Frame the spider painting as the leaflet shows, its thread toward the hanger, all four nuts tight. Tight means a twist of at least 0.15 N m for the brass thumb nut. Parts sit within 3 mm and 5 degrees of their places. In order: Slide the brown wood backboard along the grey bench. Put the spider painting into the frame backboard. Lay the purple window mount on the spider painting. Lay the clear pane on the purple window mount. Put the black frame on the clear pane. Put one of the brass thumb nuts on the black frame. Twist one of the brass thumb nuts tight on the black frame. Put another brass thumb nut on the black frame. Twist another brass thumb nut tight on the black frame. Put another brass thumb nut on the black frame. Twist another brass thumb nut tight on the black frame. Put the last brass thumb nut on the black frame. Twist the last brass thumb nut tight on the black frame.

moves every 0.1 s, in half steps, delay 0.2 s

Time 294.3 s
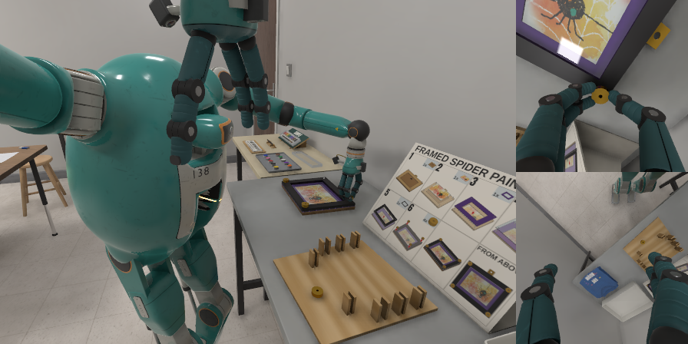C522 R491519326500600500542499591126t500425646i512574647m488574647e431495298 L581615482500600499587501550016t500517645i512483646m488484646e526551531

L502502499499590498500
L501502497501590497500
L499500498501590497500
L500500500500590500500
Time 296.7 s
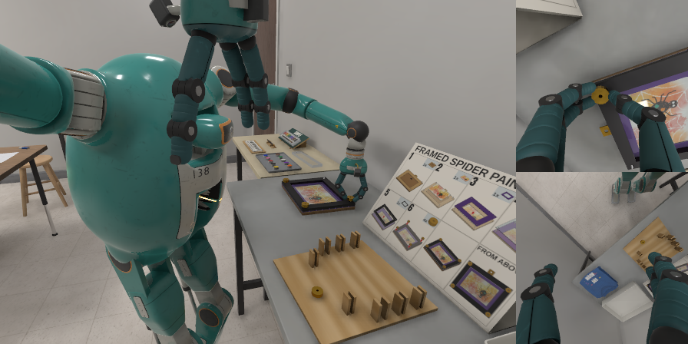C522 R491519326500600500542500591126t500425646i512574647m488574647e431495298 L581616481500600499406500535017t500517645i512483646m488483646e530539531

hold
L500500500500500500500
Lt500491497i500506498m500509497
L500500500500498500500t500496499i500502499m500504499
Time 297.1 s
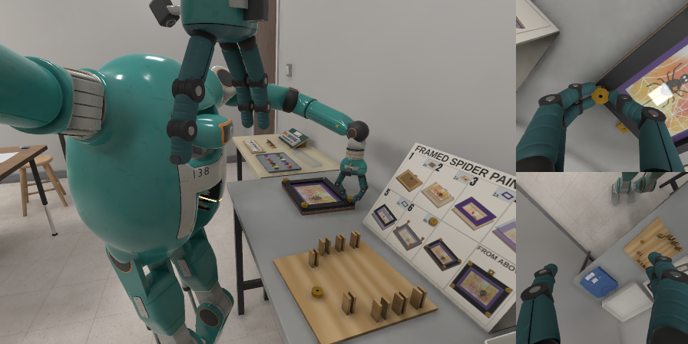C522 R491519326500600500542499591126t500425646i512574647m488574647e431495298 L581616481500600499415501552017t500517645i512483646m488484646e529539532

Lt500501500i500499500m500499500
L500498500500496500500t500502500i500498500m500498500
L500498500500494500500t500503500i500497500m500497500
L500498500500478500500t500503500i500496500m500497500
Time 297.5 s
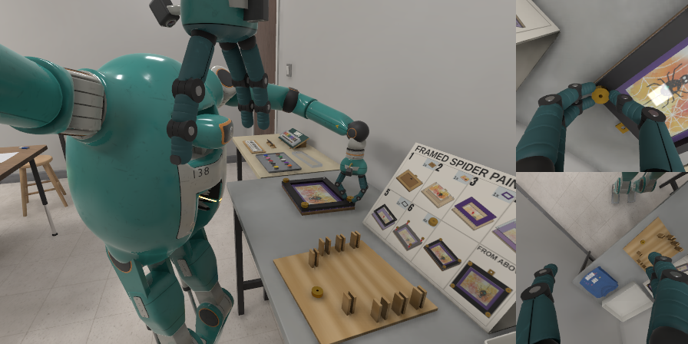C522 R491519326500600500542499591126t500425646i512574647m488574647e431495298 L581616481500600499414501551019t500518646i512482646m488482646e529539532

L500498500501456502500i500497500
L500498500501428502500t500502500
L499496498499404503500t500502500i500499500m500499500
L499498498499390503500m500499500
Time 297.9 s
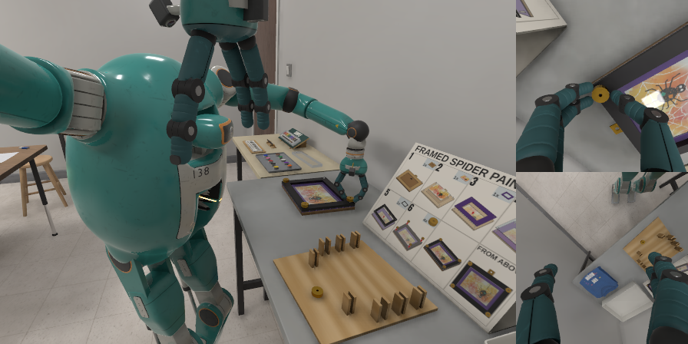C522 R491519326500600500542499591126t500425646i512574647m488574647e431495298 L581615481500600499404500529026t500522646i512479646m488479646e529539532

L499500498499386503500m500499500
L502500499499386503500
L502500499499386503500
L502502499500386504500
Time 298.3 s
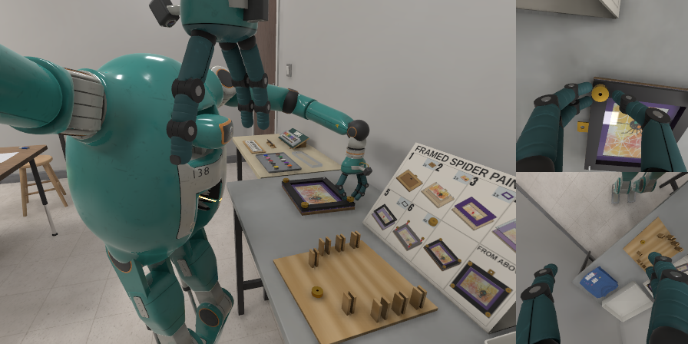C522 R491519326500600500542499591126t500425646i512574647m488574647e431495298 L581615481500600499413499451028t500523646i512478646m488478646e529540532

L500500500500386504500
L500500500499384503500
L503500501501386502500
L503500501499386503500
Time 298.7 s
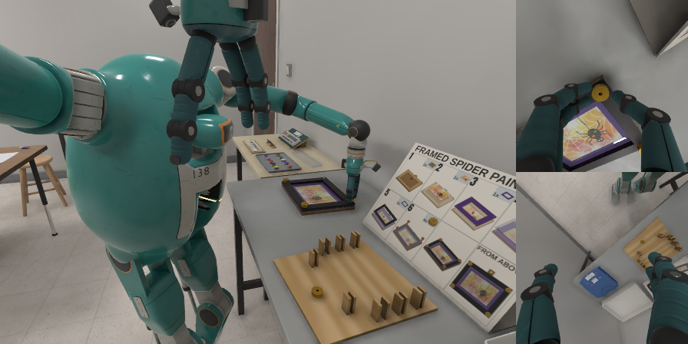C522 R491519326500600500542499591126t500425646i512574647m488574647e431495298 L581615481499600498479498402028t500523646i512478646m488478646e529542532

L501500502499386503500
L501500502499386503500
L501500502500386504500
L501502502500384504500
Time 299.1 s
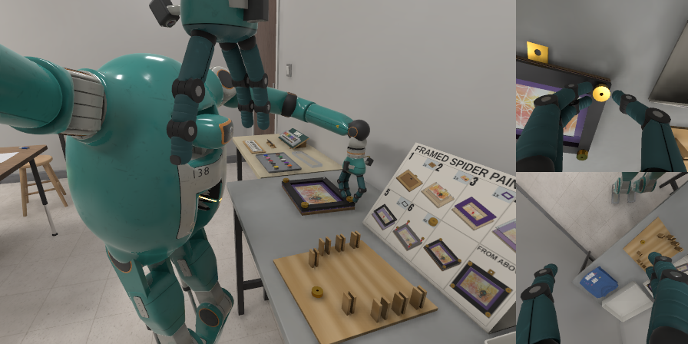C522 R491519326500600500542499591126t500425646i512574647m488574647e431495298 L582615481500600498559498420028t500523646i512478646m488478646e528544532

L500500500501384502500e495518499
L499500503501386502500
L499500503499388503500
L500500500499386503500
